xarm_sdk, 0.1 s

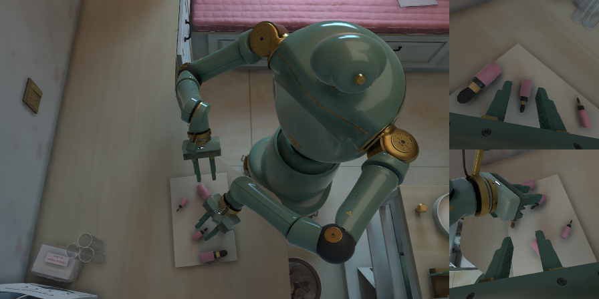R 512 -68 910, 34 62 -71, 82 -56 -9, 35. L 615 42 825, 72 -3 -69, -4 -100 1, 37. Base. Camera 704 218 1938, -26 -29 -92, -76 64 2
right.set_servo_cartesian([512.1, -68.5, 909.7, -172.8, -44.4, 50.7])
right.set_gripper_position(270)
left.set_servo_cartesian([615.1, 42.4, 825.1, 179.0, -46.1, -1.3])
left.set_gripper_position(286)
base.move(0.0, 0.0, 0.0)

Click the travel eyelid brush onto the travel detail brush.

right.set_servo_cartesian([512.2, -68.8, 909.3, -172.8, -44.3, 50.7])
left.set_servo_cartesian([615.6, 42.4, 823.4, 179.0, -46.1, -1.4])
base.move(0.0, -0.1, 0.0)
